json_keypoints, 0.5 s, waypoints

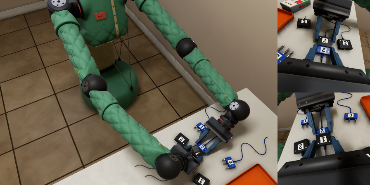R 1094 -97 18, -7 79 -61, 100 9 0, 49. L 1090 -47 18, 7 -83 -56, -100 -8 0, 44. Camera 1292 -493 915, -52 33 -79, 54 84 -1
{"right": {"points": [1103.2, -191.4, 91.4, 1060.0, -100.2, 17.9, 1128.9, -93.8, 17.8]}, "left": {"points": [1082.4, 52.1, 84.8, 1058.4, -49.9, 18.2, 1122.2, -44.8, 18.1]}}

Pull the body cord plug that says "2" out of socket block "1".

{"right": {"points": [1101.6, -196.3, 91.8, 1051.9, -105.5, 17.6, 1136.9, -98.7, 18.0]}, "left": {"points": [1081.5, 78.4, 85.7, 1062.0, -22.7, 18.3, 1116.1, -18.5, 18.2]}}
